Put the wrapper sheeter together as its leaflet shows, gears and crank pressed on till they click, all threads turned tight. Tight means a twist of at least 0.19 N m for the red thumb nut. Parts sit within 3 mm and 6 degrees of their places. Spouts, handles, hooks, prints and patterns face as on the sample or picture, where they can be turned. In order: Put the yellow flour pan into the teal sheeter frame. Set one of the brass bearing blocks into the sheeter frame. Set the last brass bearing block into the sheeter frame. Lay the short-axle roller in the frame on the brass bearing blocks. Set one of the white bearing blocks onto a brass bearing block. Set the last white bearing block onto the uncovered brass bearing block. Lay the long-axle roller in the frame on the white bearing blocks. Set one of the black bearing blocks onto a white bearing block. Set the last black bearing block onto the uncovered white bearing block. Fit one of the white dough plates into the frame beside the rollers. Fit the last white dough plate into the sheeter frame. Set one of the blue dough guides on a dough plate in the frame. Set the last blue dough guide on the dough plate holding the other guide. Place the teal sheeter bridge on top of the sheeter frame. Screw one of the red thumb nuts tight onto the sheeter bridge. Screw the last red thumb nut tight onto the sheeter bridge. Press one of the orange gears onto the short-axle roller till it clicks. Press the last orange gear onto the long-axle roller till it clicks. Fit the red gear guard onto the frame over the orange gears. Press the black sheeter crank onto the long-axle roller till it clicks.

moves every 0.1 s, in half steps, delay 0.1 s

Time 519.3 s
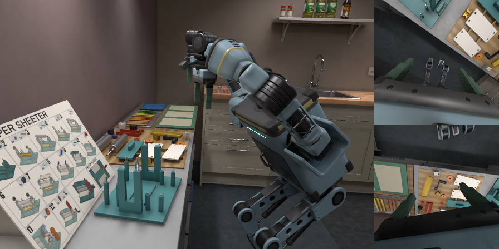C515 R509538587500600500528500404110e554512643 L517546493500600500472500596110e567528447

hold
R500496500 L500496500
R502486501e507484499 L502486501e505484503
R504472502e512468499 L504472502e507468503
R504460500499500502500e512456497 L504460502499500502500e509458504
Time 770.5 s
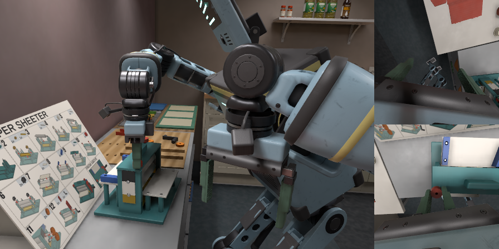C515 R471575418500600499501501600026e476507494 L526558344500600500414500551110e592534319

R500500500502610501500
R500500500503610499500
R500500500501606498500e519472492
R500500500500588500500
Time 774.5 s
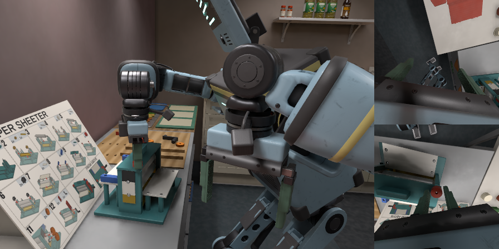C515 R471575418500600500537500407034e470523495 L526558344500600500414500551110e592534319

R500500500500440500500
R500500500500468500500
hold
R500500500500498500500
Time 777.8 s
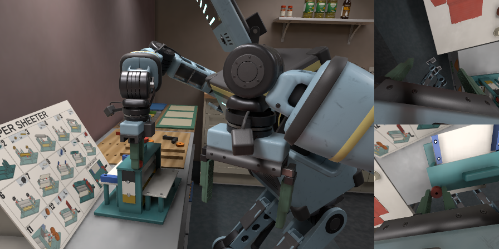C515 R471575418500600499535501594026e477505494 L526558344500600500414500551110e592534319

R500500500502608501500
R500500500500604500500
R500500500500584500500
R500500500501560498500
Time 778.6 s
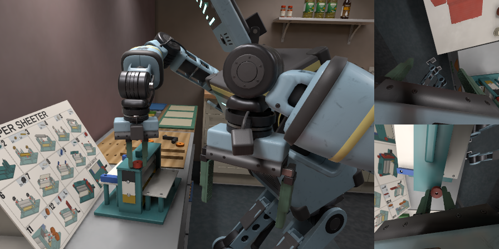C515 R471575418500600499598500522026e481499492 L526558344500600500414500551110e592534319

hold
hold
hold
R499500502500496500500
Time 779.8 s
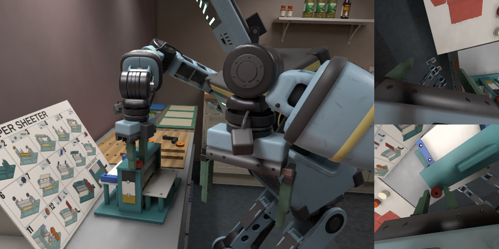C515 R471575418500600500539500592034e477505494 L526558344500600500414500551110e592534319

R500500500498390499500
R500500500500390500500
R500500500499390502500e493516501
R500502500499390502500
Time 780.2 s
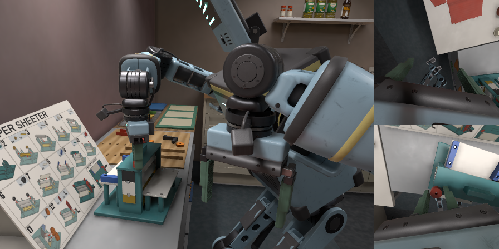C515 R471575418500600500459500591034e474511495 L526558344500600500414500551110e592534319

R500500500498390499500
R500500500500390500500
R498500499500392500500
R500502500500390500500
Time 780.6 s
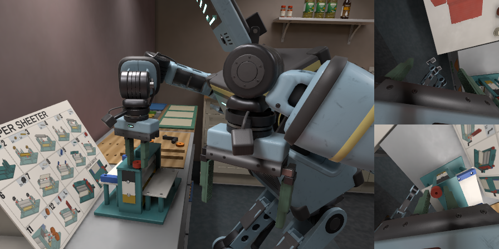C515 R471575418500600500402500522034e472516495 L526558344500600500414500551110e592534319

R500500500498390499500e496512505
R500500500498390499500
R500500500500392500500
R500500500499390502500
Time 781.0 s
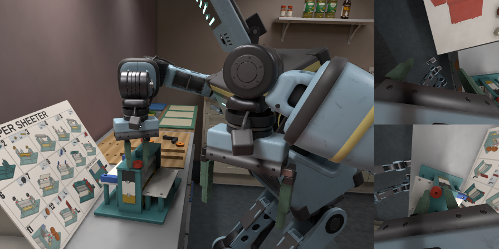C515 R471575418500600499412500452034e471518496 L526558344500600500414500551110e592535319

R500500500499390502500
R500500500500390500500
R500500500500390500500e499506497
R500500500500392500500
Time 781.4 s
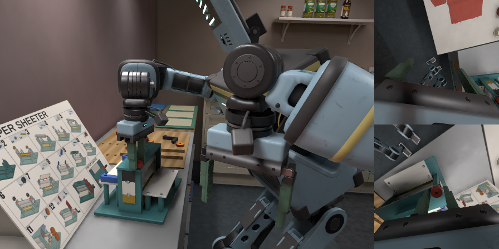C515 R471575418500600499476499403034e470522496 L526558344500600500414500551110e592535319

R500500500500392500500
R500500500500390500500
R500500500500390500500
R500500500500394500500
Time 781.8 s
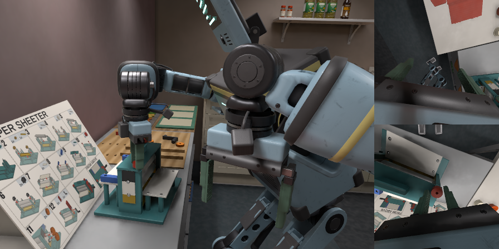C515 R471575418500600500554500416034e470524496 L526558344500600500414500551110e592534319

R501500498500414500500
R500500500500438500500
R500500500500466500500
hold
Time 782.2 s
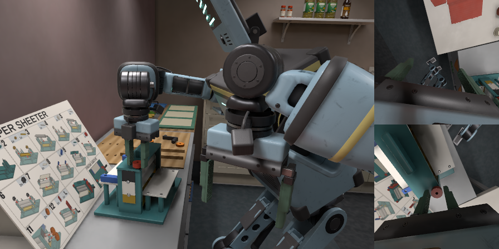C515 R471575418500600500595500469034e470526495 L526558344500600500414500551110e592534319

hold
R500500500500500500490
hold
hold
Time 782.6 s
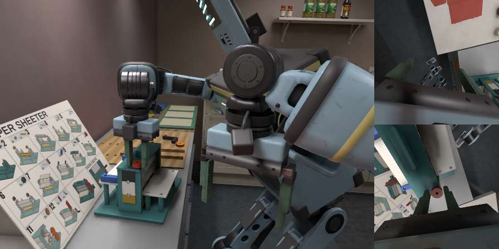C515 R471575418500600500596500471030e470526495 L526558344500600500414500551110e592534319

hold
R500500500500504500500
R500500500500522500500
R500500500500544500500e501490503
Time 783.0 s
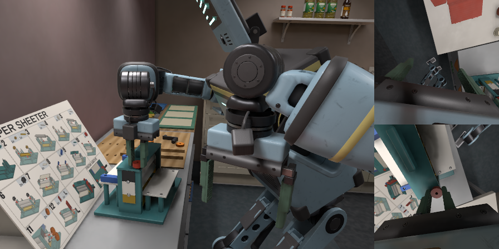C515 R471575418500600500595500470026e470526495 L526558344500600500414500551110e592534319

R499500502500572500500
R499500502500594500500
R499500502500602500500
R500500500500602500500
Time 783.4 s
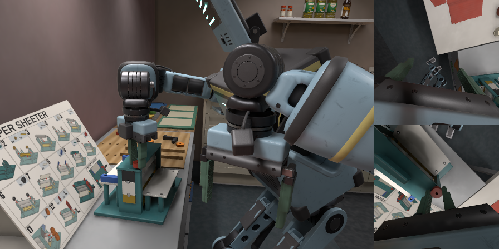C515 R471575418500600499569499428026e470524496 L526558344500600500414500551110e592534319

R500500500502602501500
R499500502503604499500e504482500
R499500502501604498500
R499500502500604500500
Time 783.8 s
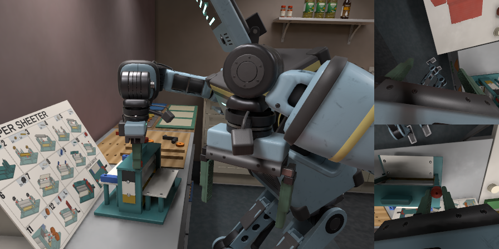C515 R471575418500600500489500401026e470521496 L526558344500600500414500551110e592534319

R499500502502602501500
R499500502502602501500
R499500502500604500500
R499500502500604500500
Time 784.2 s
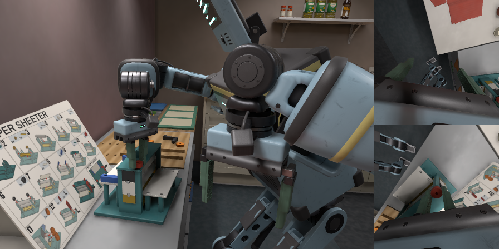C515 R471575418500600500430500429026e471520496 L526558344500600500414500551110e592534319

R499500502502604501500e505484498
R500500500502604501500
R500500500501604498500
R500500500500604500500e507478499
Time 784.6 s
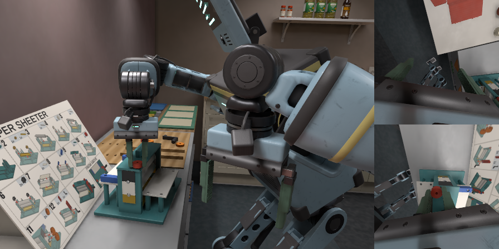C515 R471575418500600500400500499026e472517496 L526558344500600500414500551110e592535319

R500500500502602501500
R500500500502600501500
R498500499500584500497
R498500499500564500500
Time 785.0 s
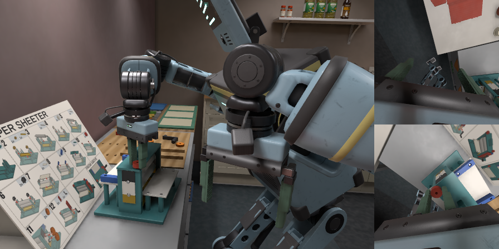C515 R471575418500600500427500568027e473513495 L526558344500600500414500551110e592534319

R500500500500556500500
R500500500500552500500
R500500500500550500500
R500500500501548498500
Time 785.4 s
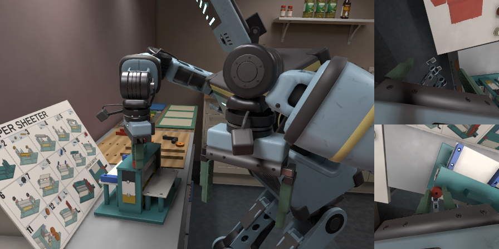C515 R471575418500600500467500594026e474510495 L526558344500600500414500551110e592534319

R502500501501530498500
R500500500500512500500
hold
hold
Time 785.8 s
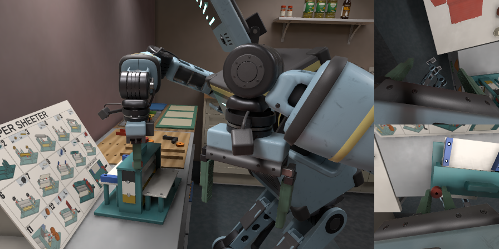C515 R471575418500600500484500599026e474510495 L526558344500600500414500551110e592534319

R500500500500518500500
R500500500500532500500e504490500
R500500500500524500500
R500500500500510500500
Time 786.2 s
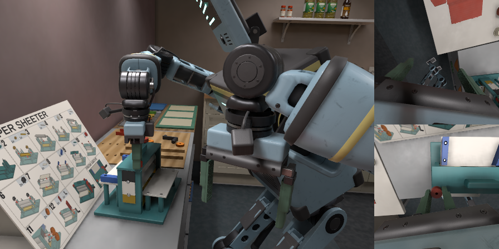C515 R471575418500600500495500600027e475509495 L526558344500600500414500551110e592534319

hold
hold
R500500500500502500507
hold
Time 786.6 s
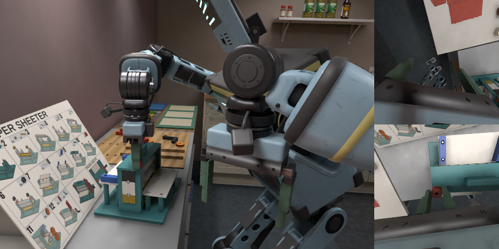C515 R471575418500600500499500600028e475508494 L526558344500600500414500551110e592534319

hold
hold
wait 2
R500494500
R500486500
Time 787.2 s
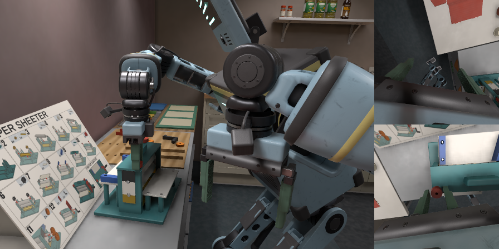C515 R471575418500600500500500600034e475508494 L526558344500600500414500551110e592534319

R500474500
R500464500
R500460500
R500460500
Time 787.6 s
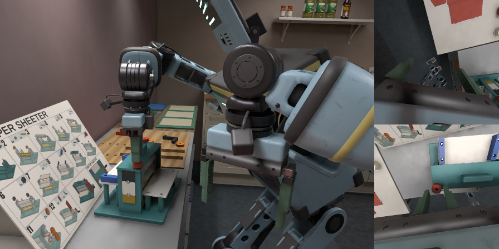C515 R471568418500600500500500600034e476505495 L526558344500600500414500551110e592534319

R500468500
R499480502
R500490500
hold
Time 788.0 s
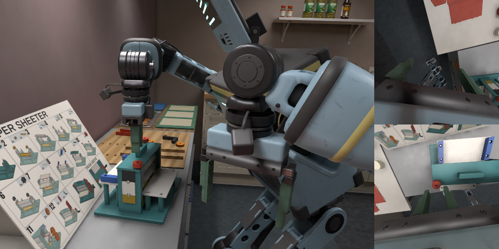C515 R471563418500600500500500600034e477503495 L526558344500600500414500551110e592534319

hold
hold
B500501496
B500503483
B501506465
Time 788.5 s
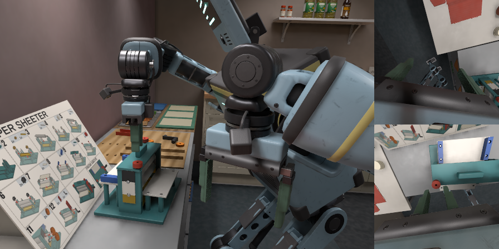C515 R470563420500600500502500600034e478503497 L524558345500600500415500553110e589534318

B502508450
B503510440
B502511437
B502511440
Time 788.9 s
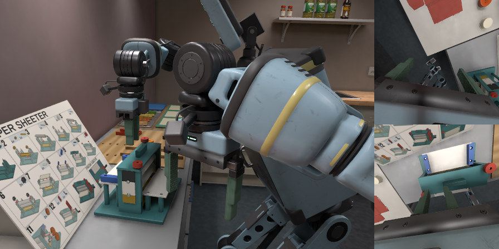C515 R463563435500600500519500598034e484503509 L504558352500600500425500567110e563534314

B502509449
R500500500 B501506463
B501503480
hold
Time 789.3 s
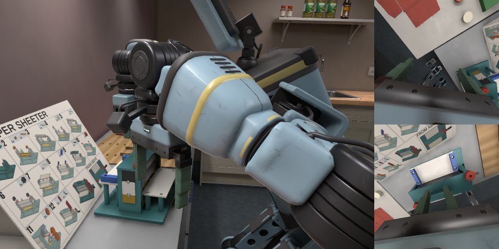C515 R461563445500600500530500595034e490503517 L491558358500600500433500575110e547534314

hold
hold
hold
hold
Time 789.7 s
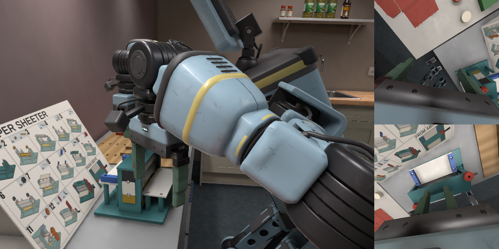C515 R461563445500600500530500595034e490503517 L491558358500600500434500575110e546534314

R502502510
R507502523500498500523
R514504544501496498500
R520506565499496497500
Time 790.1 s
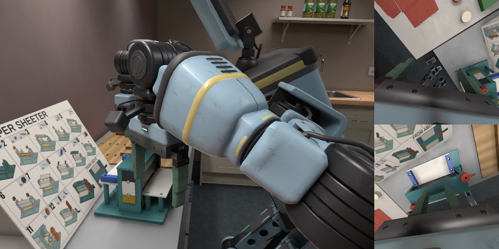C515 R462563449500600500529500596048e490503520 L491558358500600500434500575110e546534314

R524508584499494497500
R527510597500494496500
R529512602500494496500
R531514603500492496500
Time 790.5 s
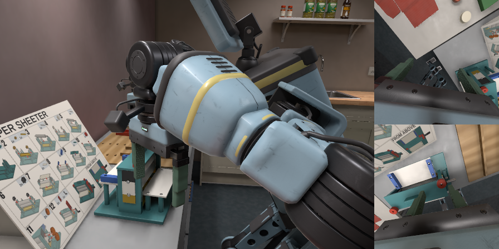C515 R468565470503600499525500597057e493503543 L491558358500600500434500575110e546534314

R530520600502492496500e531508594
R529528598502494496500e535512590
R528536595500494496500e538522589
R530542596500492496500e539532585
